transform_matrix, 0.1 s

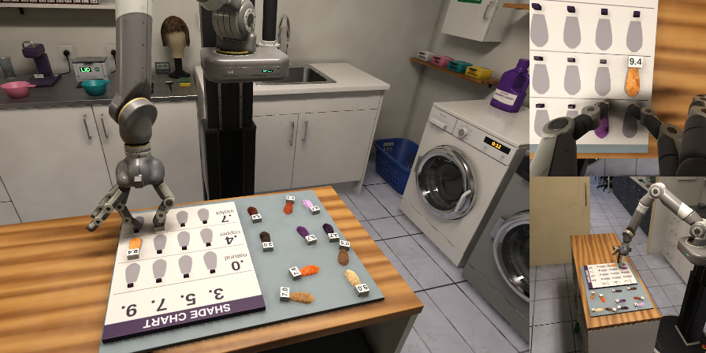R 517 -320 66, 22 -4 -98, -2 -100 3, 31, tips 0 -27 174, 30 122 160, 0 27 178, -30 124 157. Base. Camera 1218 -209 617, -81 24 -53, 26 97 4
matrix: 0.976 -0.017 0.217 0.517 -0.010 -0.999 -0.036 -0.320 0.218 0.033 -0.975 0.066; gripper: 0.031; thumb: 0.000 -0.027 0.174; index: 0.030 0.122 0.160; middle: 0.000 0.027 0.178; ring: -0.030 0.124 0.157
base: 0.000 0.000 0.000

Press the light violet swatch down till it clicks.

matrix: 0.977 -0.020 0.214 0.516 -0.007 -0.998 -0.061 -0.321 0.215 0.058 -0.975 0.069; gripper: 0.036; thumb: 0.000 -0.032 0.178; index: 0.030 0.126 0.156; middle: 0.000 0.026 0.178
